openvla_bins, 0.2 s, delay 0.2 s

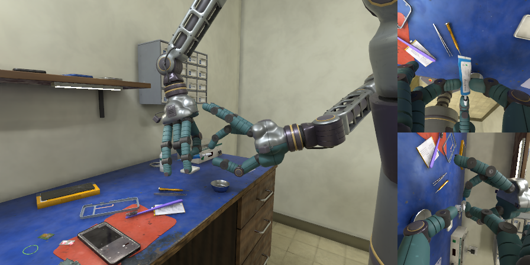R 65 71 752, -90 22 38, -25 -97 -3, 30, tips 0 -31 232, 37 164 206, 0 27 234, -37 164 207. L -23 95 787, 24 97 4, 37 -13 92, 16, tips 0 27 209, 37 -125 233, 0 -18 210, -37 -124 232. Camera 336, 1 -99 -14

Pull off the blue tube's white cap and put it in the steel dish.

121 129 132 128 128 128 39 128 128 128 128 128 128 128 128 128 128 128 128 128 128 128 128 128 128 2 128 128 128 128 128 128 128 128 128 128 128 128
